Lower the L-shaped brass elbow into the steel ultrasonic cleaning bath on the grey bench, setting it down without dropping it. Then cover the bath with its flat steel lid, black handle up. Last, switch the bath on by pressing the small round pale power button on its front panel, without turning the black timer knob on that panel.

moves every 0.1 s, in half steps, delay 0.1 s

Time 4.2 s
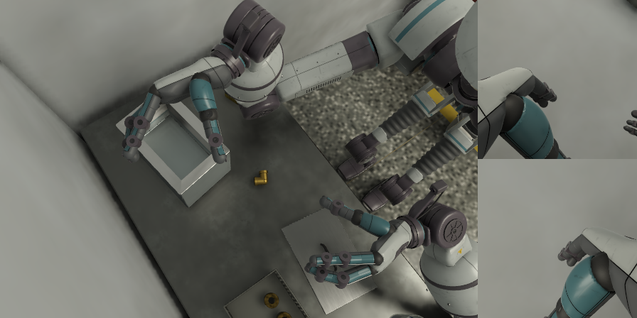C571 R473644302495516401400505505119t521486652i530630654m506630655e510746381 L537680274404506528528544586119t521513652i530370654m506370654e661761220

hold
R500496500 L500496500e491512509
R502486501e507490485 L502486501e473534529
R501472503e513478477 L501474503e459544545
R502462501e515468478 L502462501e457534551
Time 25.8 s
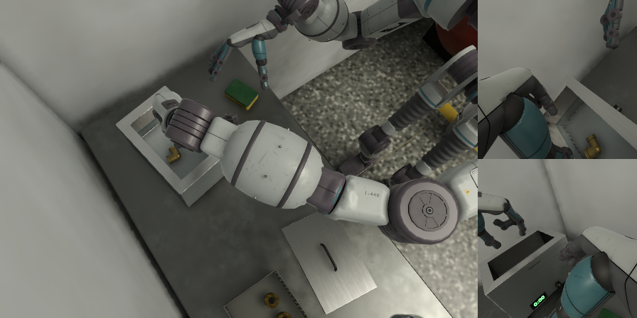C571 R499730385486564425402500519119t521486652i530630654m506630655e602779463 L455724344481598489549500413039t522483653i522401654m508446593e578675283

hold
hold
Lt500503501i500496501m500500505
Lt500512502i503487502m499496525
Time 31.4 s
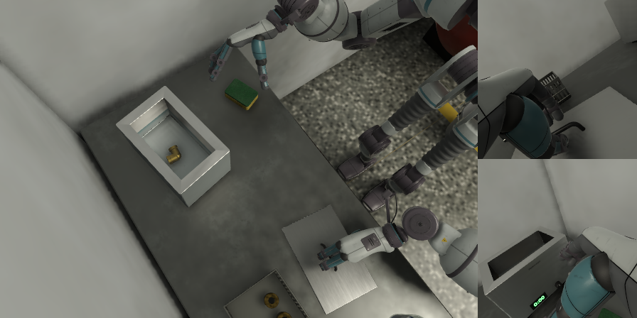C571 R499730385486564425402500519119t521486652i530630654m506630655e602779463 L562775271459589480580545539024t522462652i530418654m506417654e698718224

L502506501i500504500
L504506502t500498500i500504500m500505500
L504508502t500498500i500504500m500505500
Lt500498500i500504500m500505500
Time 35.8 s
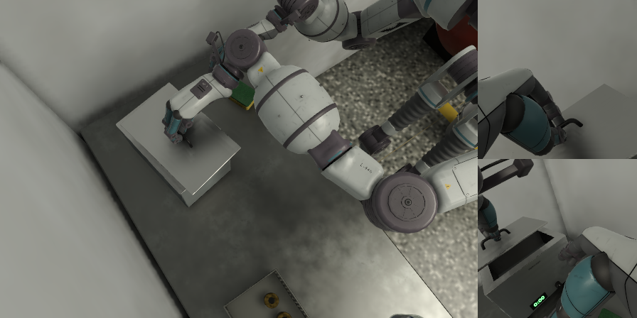C571 R499730385486564425402500519119t521486652i530630654m506630655e602779462 L459715341467589469565545561001t522452652i528430654m507431654e575684292

L479506512
L493498501
hold
hold
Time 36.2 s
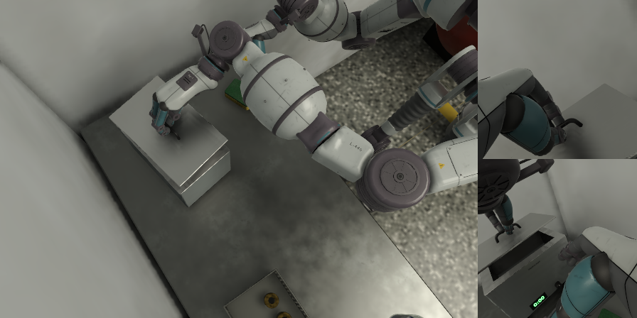C571 R499730385486564425402500519119t521486652i530630654m506630655e602779463 L453717345467589469564545562001t522452652i528430654m506431655e573682299

L499524502500502500500
L498548504
L499564502500502500500e504530502
L499560502e504526502
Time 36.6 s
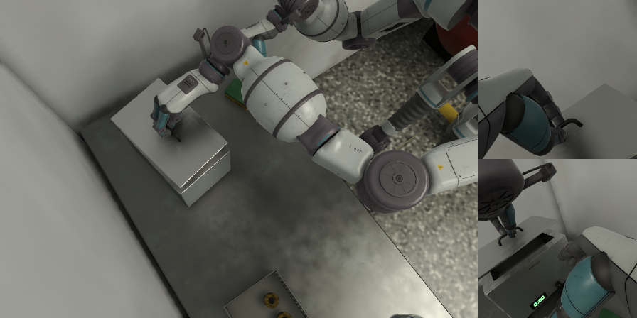C571 R499730385486564425402500519119t521486652i530630654m506630655e602779463 L453722346467589469565545561001t522452652i528430654m506431655e573685299

L500546500500502500500
L502530501
L500512500
hold
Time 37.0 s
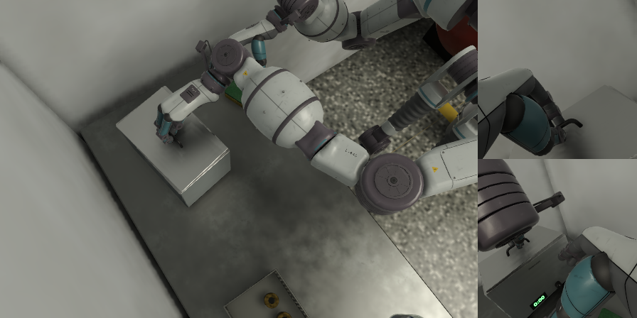C571 R499730385486564425402500519119t521486652i530630654m506630655e602779463 L453731346467589470566545560001t521452652i528430654m506431655e574690300

hold
hold
L499504497t501484494i501512496m500506498
R500500500 L499500497t500501500i500501500m500501500
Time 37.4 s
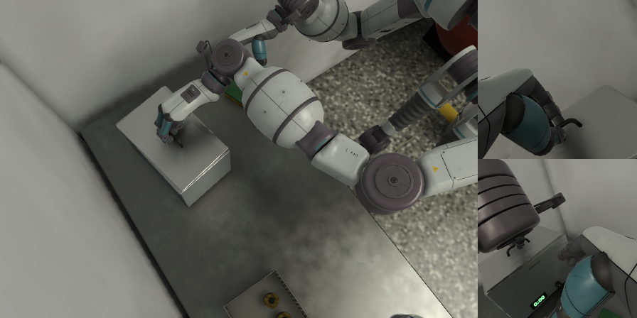C571 R499730385486564425402500519119t521486652i530630654m506630655e602779463 L453731346466589470566545560001t521452652i528430654m506431655e574690300

L499498497i500499500m500499500
L498496499
L500494500t500500499i500499499m500499499
L500492500m500499500
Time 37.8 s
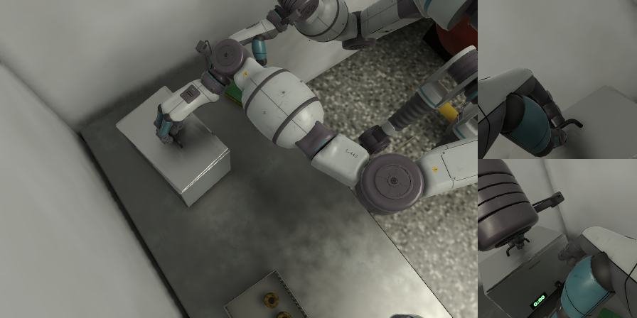C571 R499730385486564425402500519119t521486652i530630654m506630655e602779463 L453731346467589470566545560005t521454652i528428654m506429655e574690299

Lt500504500i499495500m500495500
Lt500508501i500493501m500492500
L500500500i501494501
Lm500497500
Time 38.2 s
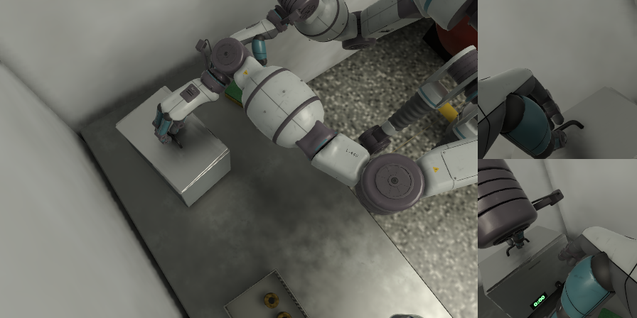C571 R499730385486564425402500519119t521486652i530630654m506630655e602779463 L453730346467589470566545560013t521458652i528424654m506424655e574689299

R497504501t500501501i500499501m500498500 L501496503i501500500
R488518501503506503500t500505501i500495501m500495500 L507474508
R476534504507514508500t500508501i500492501m500492500 L515450511e499472493
R463554505511524510500t500511501i500491500m500490500 L531426510499502502500e501460478
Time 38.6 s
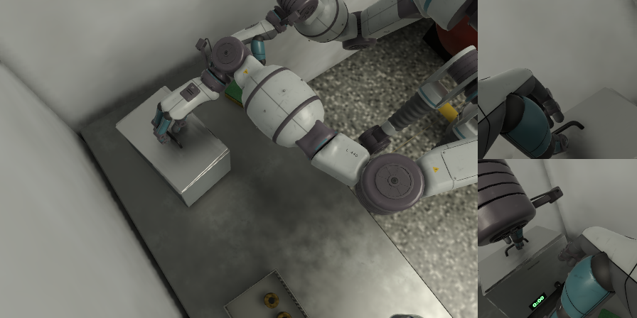C571 R498732385484565426402499520119t521487652i530627655m506628654e603779462 L453728346467589470566545560021t521463653i529421655m506421655e573688299

R454568505513530510500t500512501i500495499m500489500 L547418504498506504500e509460458
R449576505514532513500i500497498m500489500 L567440474496512505500e529476414
R447576504516534514500i500496499m500489500 L581472440494518508500e550490378
R446578503516534514500t500501498i500493499m500495500e531516453 L588492420493524510500e571500357
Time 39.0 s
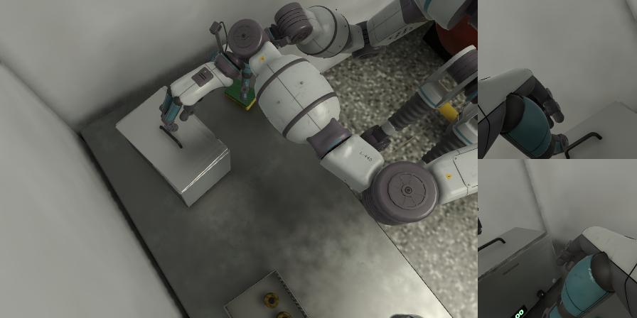C571 R488745387466569436408490538093t522502655i530616655m506615654e611783454 L462713346463588470567548556021t521463653i529422655m506421655e576681289

R445576501516534514500t500504499i500491500m500495500e516506474 L590496416493524510500e583500360
R445576505514534513500t500508500i500496500m500496500e504502491 L591500418494524508500e593502367
R448570507514532513500t500504500i500496500e493502490 L591498423494524508500e600500374
R458556505511524510500t500504500e489500495 L590500420493524510500e608498380
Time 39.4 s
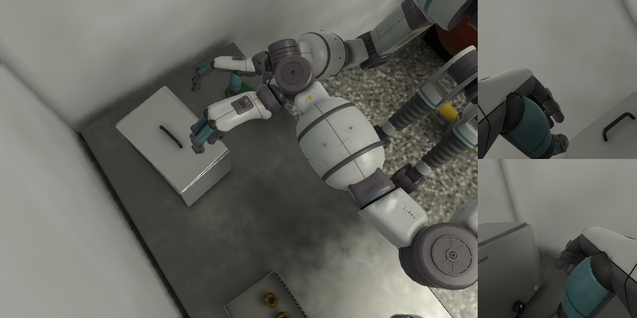C571 R475761389446570454421477557081t522506653i530607655m506607654e615785448 L480711330450583473571556542021t521463653i529422655m506421655e592681261

R471538500507516508500m500499500e492502488 L584500422493522510500e611498393
R485520500505510504500t500510500i500494500m500496500e497502488 L569500437497518507500e595498418
Rt500501500i500499500m500499500 L549502456498512504500e572500445
Ri500501500m500501500 L523500480499506502500
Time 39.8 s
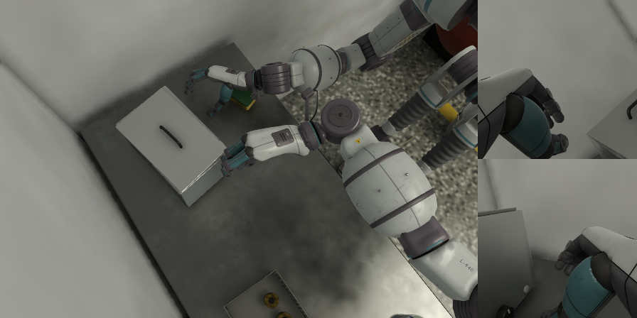C571 R468770390437570465430470565073t522512653i530604655m506605655e613786446 L497710315441577478572563528021t521463653i529422655m506421655e614681239

R499502502m500502500 L507502494
hold
hold
Ri500501500
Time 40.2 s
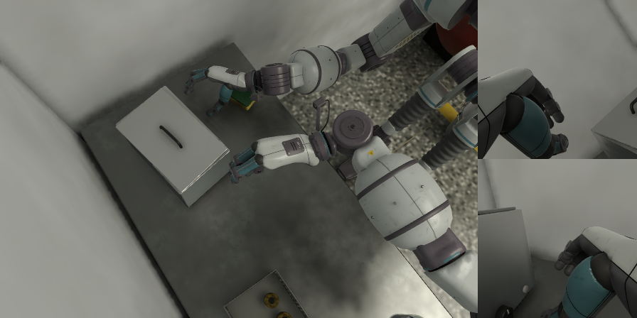C571 R468770390437570466431470566074t522511653i530605655m506605654e613785446 L500710312439577479572564526021t521463653i529422655m506421655e619681235

Rt520508501i501512499m500505501
Rt553537492i503535493m500523501
Rt567567473i506555479m500553494
Rt546587451i506552472m500564482
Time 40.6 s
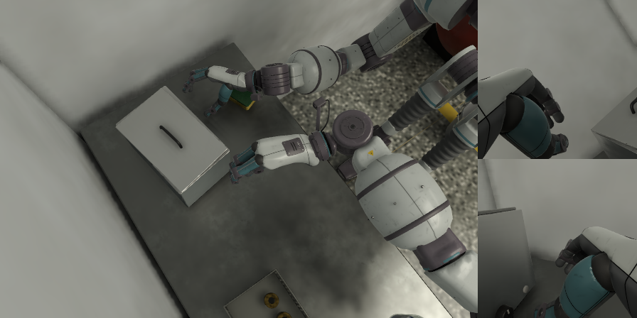C571 R468770390437570466431470566075t545521654i531619653m506613656e613785446 L500710312439577479572564526021t521463653i529422655m506421655e619681235

Rt503584444i505535475m500551477
Rt482555461i503518484
Rt480527481i501506494m500513489
Rt491504500i496488512m500498501
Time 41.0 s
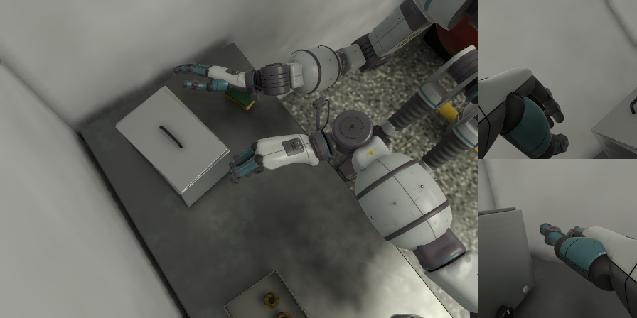C571 R468770390437570466431470566037t585620595i537674624m506680635e613785446 L500710312439577479572564526021t521463653i529422655m506421655e619681235

Rt496484512i488451532m499456521
Rt489466518i489413534m500394508
Rt475451512i494406518m502385464
Rt460444496i499437502m504422443
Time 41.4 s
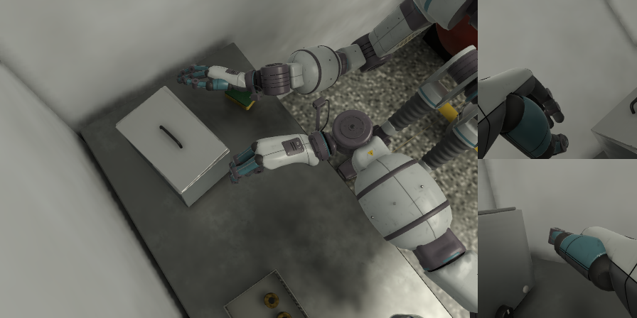C571 R468770390437570466431470565000t571612605i527629653m505632654e613785446 L500710312440577479572564526021t521463653i529422655m506421655e619681235

Rt469460492i500472496
Rt482479494i500492498
Rt494496496i500495499m500499493
R498502499t497497498i500498500
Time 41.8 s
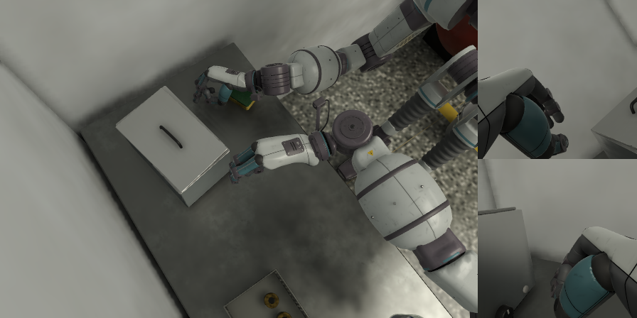C571 R468770390437570466431470565000t533558602i525567655m509554598e613785446 L500710312440577479572564526021t521463653i529422655m506421655e619681235

R485510489i500494499
R472520476t498498499i500498499
R461526466i501496499
R459526465i500497499e467502467
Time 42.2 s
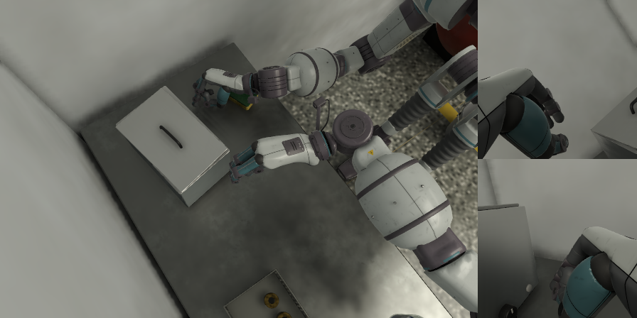C571 R465772388437570466431470566000t530555600i526561654m508554593e611786443 L500710313439577479572564526021t521463653i529422655m506421655e619681235

R465516471e470500475
R473506477e476500480
R482500483i500501500e482500483 L500498500
R488502488i500498499e488500488
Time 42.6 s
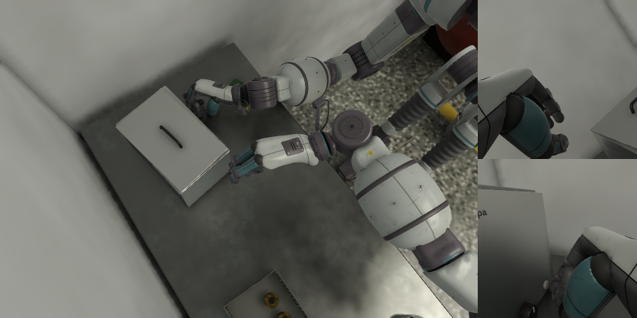C571 R457776382437570466431470566000t530555600i526559653m508554593e605786437 L500710313439577479572564526021t521463653i529422655m506421655e619681235

R490500489i500499500e493498492
Ri500501501e494498495
Ri500499500
Ri500503501
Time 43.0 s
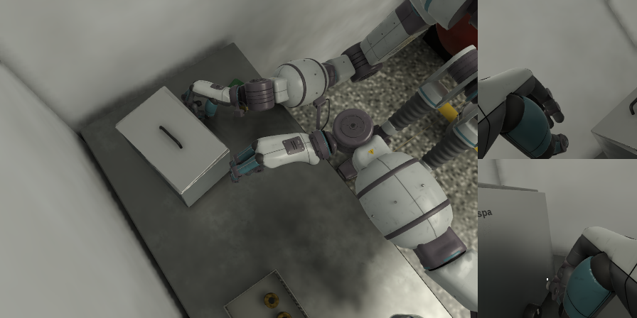C571 R456776381437570466431470566000t530555600i526558653m508554593e604786436 L500710313439577479572564526021t521463653i529422655m506421655e619681235

R498500495
R511500510i500502501
R529494527
R551470537497494501500e536498556
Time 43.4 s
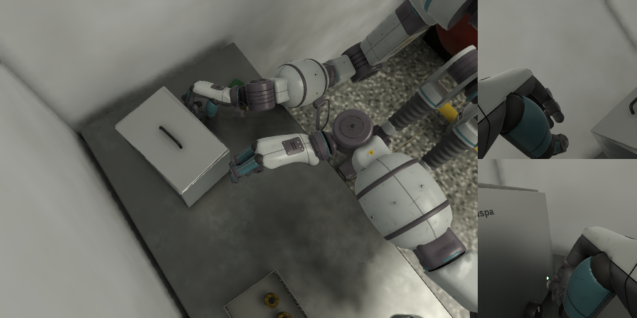C571 R457776381437570466431470566000t530554600i526560654m508554593e605786436 L500710313439577479572564526021t521463653i529422655m506421655e619681235

R564444538496488500500i500499500e533492577
R566422533494484499500e521486583
R566412528494482499500e513480581
R564410523494482499500e509476581
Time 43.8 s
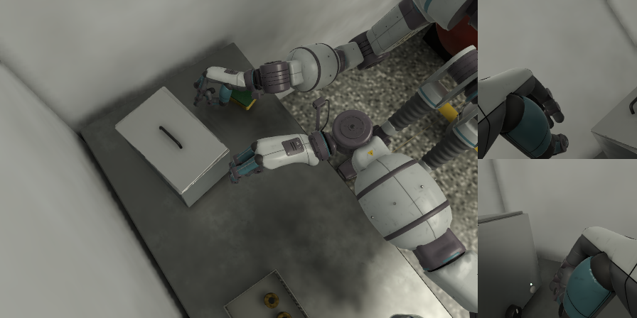C571 R469766388439569460427471562000t530555600i526561654m508554593e611785450 L500710313439577479572564526021t521463653i529422655m506421655e619681235

R562414522495482497500
R552432517495484497500
R536452512496488498500
R517474506
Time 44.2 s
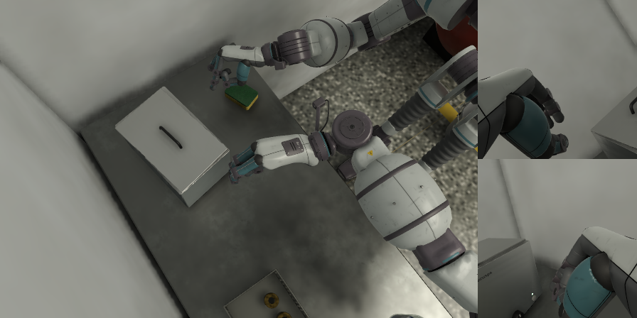C571 R482749392445567450419474553000t530555600i526560654m508554593e613780464 L500710313439577479572564526021t521463653i529422655m506421655e619681235

hold
R500500500
hold
hold
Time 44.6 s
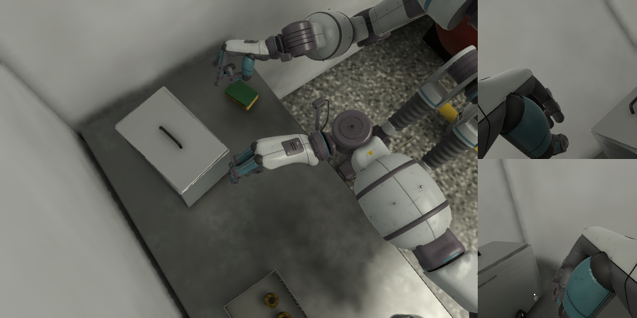C571 R485745393447567448418475551000t530555600i526560654m508554593e613779467 L500710312440577479572564526021t521463653i529422655m506421655e619681235

Rt499501509i499510503m500500505
Rt497491533i498531505m499507526
Rt494463551i501552503m498535552
Rt493440543i503552499m497565553
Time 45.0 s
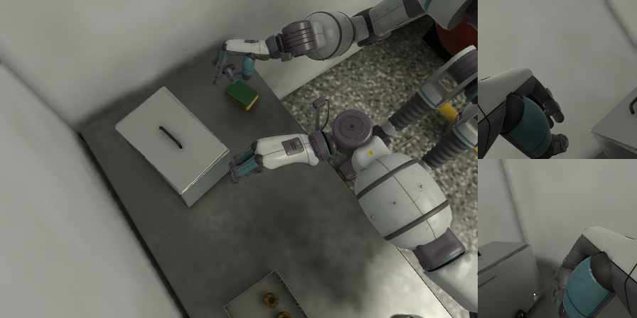C571 R485745393447567448418475551000t529555611i525571657m508554602e613779467 L500710313439577479572564526021t521463653i529422655m506421655e619681235

Rt495442520i505536496m499561532
Rt498466501i504521495m500538510
Rt499485497m500520500
hold
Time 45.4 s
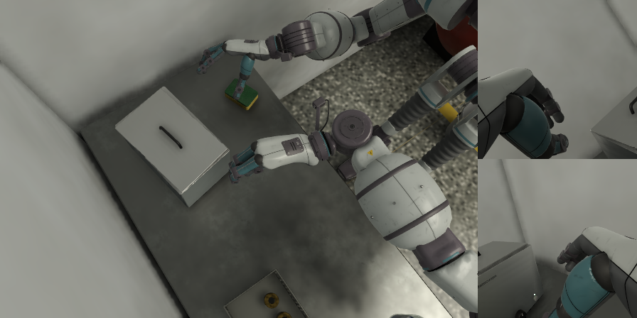C571 R485745393447567448418475551110t522492654i529625655m506620655e613779467 L500710313439577479572564526021t521463653i529422655m506421655e619681235

Rm500506499
hold
hold
hold
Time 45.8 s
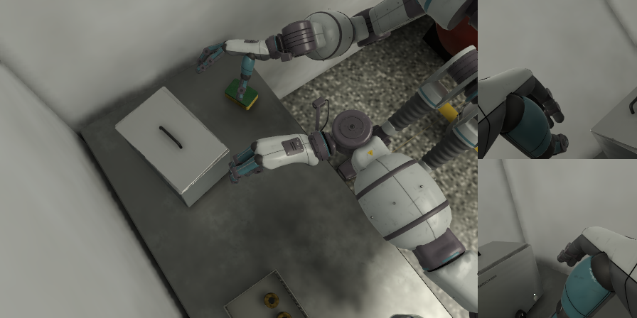C571 R485745393447567448418475551119t521486652i530626655m506630654e613779467 L500710313439577479572564526021t521463653i529422655m506421655e619681235

hold
hold
hold
hold
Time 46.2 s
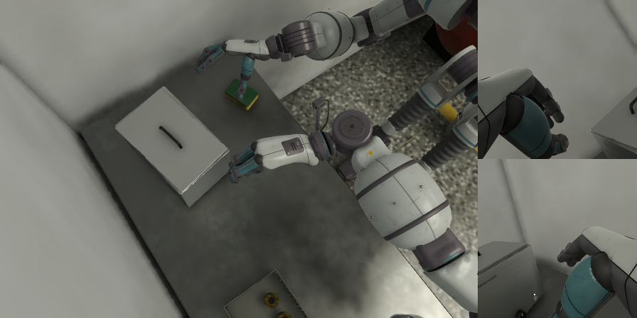C571 R485745393447567448418475551119t521486652i530626655m506630654e613779467 L500710313439577479572564526021t521463653i529422655m506421655e619681235

hold
hold
hold
hold
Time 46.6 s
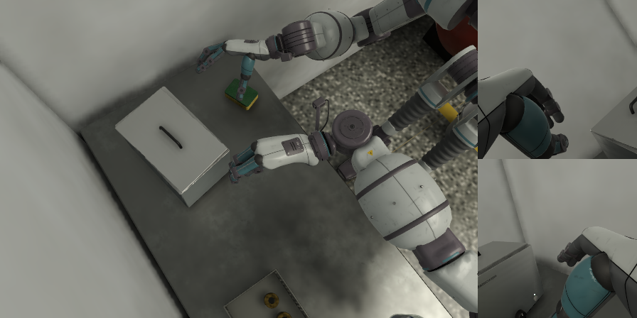C571 R485745393447567448418475551119t521486652i530626655m506630654e613779467 L500710313439577479572564526021t521463653i529422655m506421655e619681235

hold
hold
hold
hold
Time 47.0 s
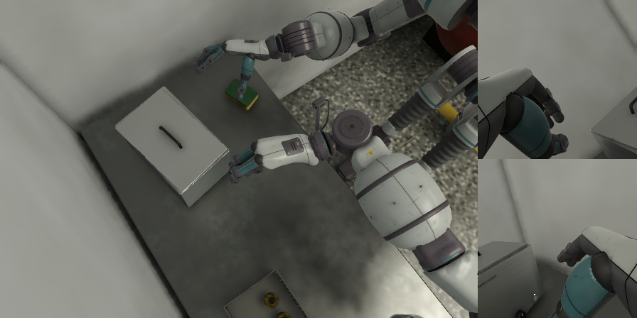C571 R485745393447567448418475551119t521486652i530626655m506630654e613779467 L500710313439577479572564526021t521463653i529422655m506421655e619681235

hold
hold
hold
hold
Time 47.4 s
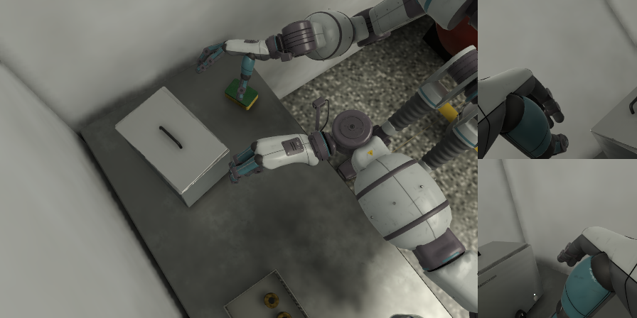C571 R485745393447567448418475551119t521486652i530626655m506630654e613779467 L500710313439577479572564526021t521463653i529422655m506421655e619681235

hold
hold
hold
hold
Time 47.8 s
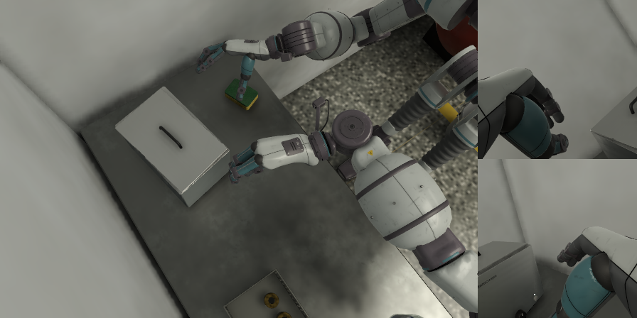C571 R485745393447567448418475551119t521486652i530626655m506630654e613779467 L500710313439577479572564526021t521463653i529422655m506421655e619681235

hold
hold
hold
hold
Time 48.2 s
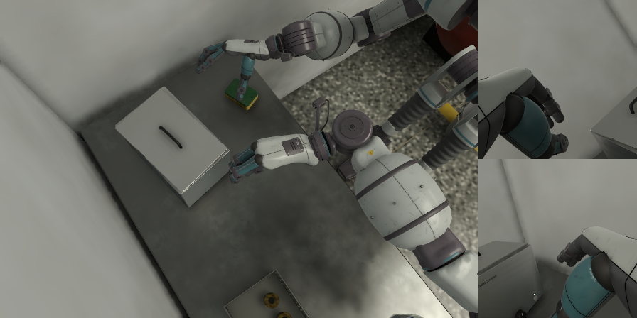C571 R485745393447567448418475551119t521486652i530626655m506630654e613779467 L500710313439577479572564526021t521463653i529422655m506421655e619681235

hold
hold
hold
hold
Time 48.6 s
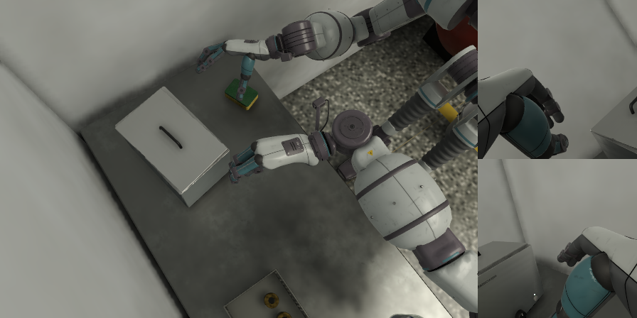C571 R485745393447567448418475551119t521486652i530626655m506630654e613779467 L500710313439577479572564526021t521463653i529422655m506421655e619681235

hold
hold
hold
hold
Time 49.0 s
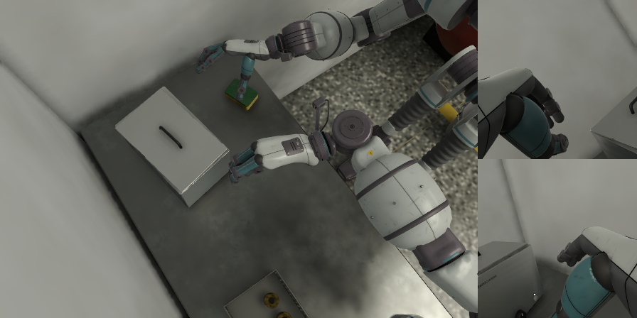C571 R485745393447567448418475551119t521486652i530626655m506630654e613779467 L500710313439577479572564526021t521463653i529422655m506421655e619681235

hold
hold
hold
hold
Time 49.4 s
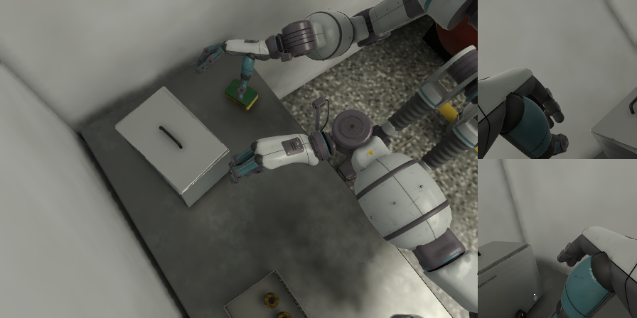C571 R485745393447567448418475551119t521486652i530626655m506630654e613779467 L500710313439577479572564526021t521463653i529422655m506421655e619681235

hold
hold
hold
hold
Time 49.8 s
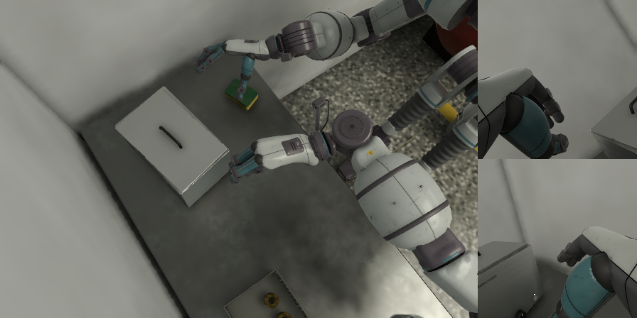C571 R485745393447567448418475551119t521486652i530626655m506630654e613779467 L500710313439577479572564526021t521463653i529422655m506421655e619681235

hold
hold
hold
hold
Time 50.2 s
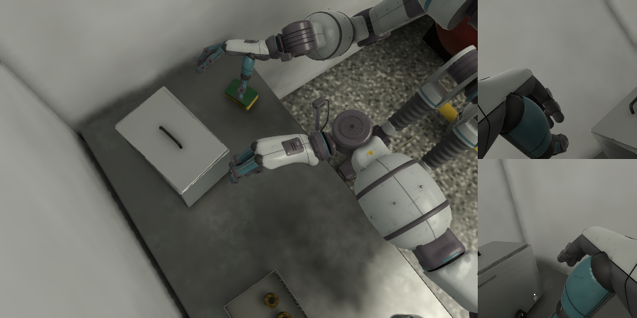C571 R485745393447567448418475551119t521486652i530626655m506630654e613779467 L500710313439577479572564526021t521463653i529422655m506421655e619681235

hold
hold
hold
hold
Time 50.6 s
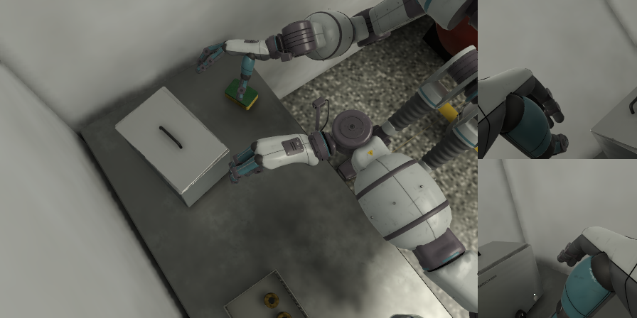C571 R485745393447567448418475551119t521486652i530626655m506630654e613779467 L500710313439577479572564526021t521463653i529422655m506421655e619681235

hold
hold
hold
hold
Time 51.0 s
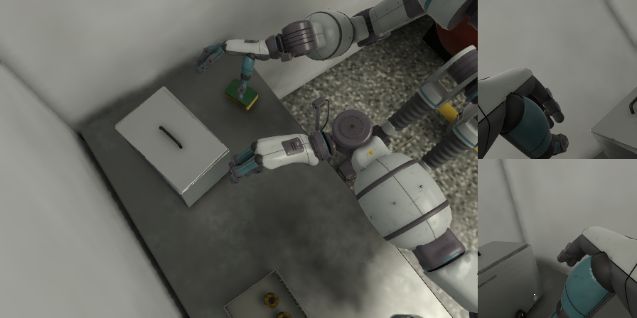C571 R485745393447567448418475551119t521486652i530626655m506630654e613779467 L500710313439577479572564526021t521463653i529422655m506421655e619681235

hold
hold
hold
hold
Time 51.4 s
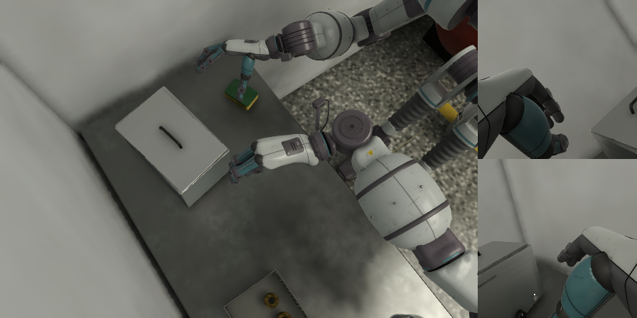C571 R485745393447567448418475551119t521486652i530626655m506630654e613779467 L500710313439577479572564526021t521463653i529422655m506421655e619681235

hold
hold
hold
hold
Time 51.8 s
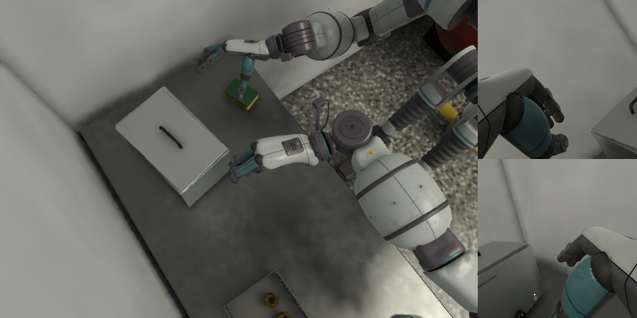C571 R485745393447567448418475551119t521486652i530626655m506630654e613779467 L500710313439577479572564526021t521463653i529422655m506421655e619681235

hold
hold
hold
hold
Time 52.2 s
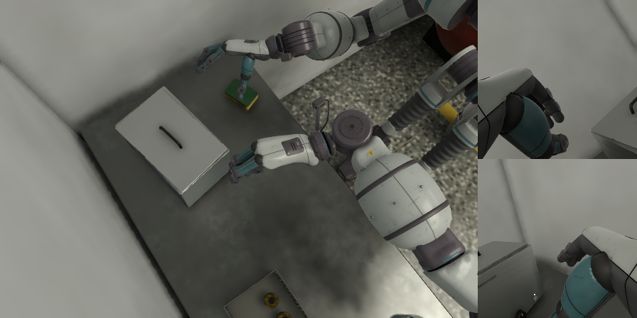C571 R485745393447567448418475551119t521486652i530626655m506630654e613779467 L500710313439577479572564526021t521463653i529422655m506421655e619681235

hold
hold
hold
hold
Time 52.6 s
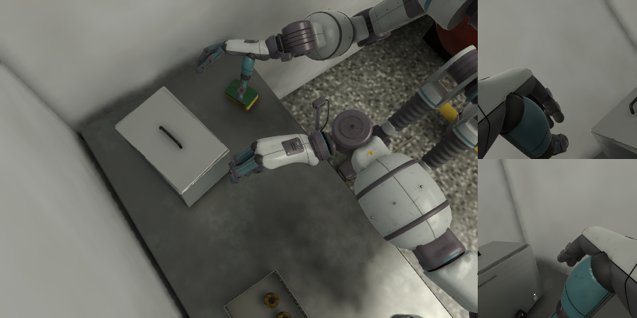C571 R485745393447567448418475551119t521486652i530626655m506630654e613779467 L500710313439577479572564526021t521463653i529422655m506421655e619681235

hold
hold
hold
hold
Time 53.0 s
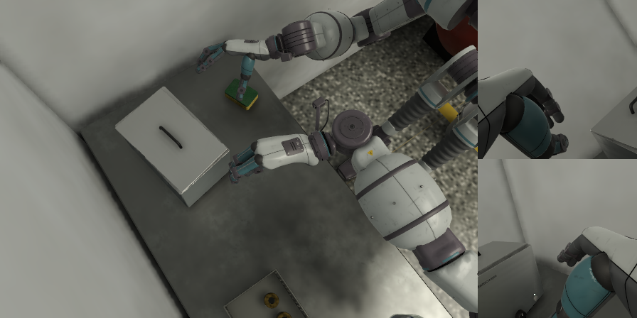C571 R485745393447567448418475551119t521486652i530626655m506630654e613779467 L500710313439577479572564526021t521463653i529422655m506421655e619681235

hold
hold
hold
hold
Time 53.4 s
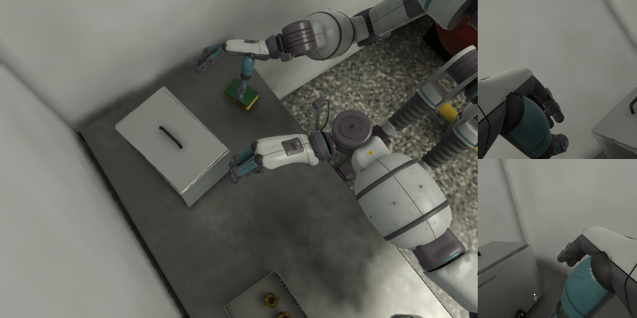C571 R485745393447567448418475551119t521486652i530626655m506630654e613779467 L500710313439577479572564526021t521463653i529422655m506421655e619681235

done
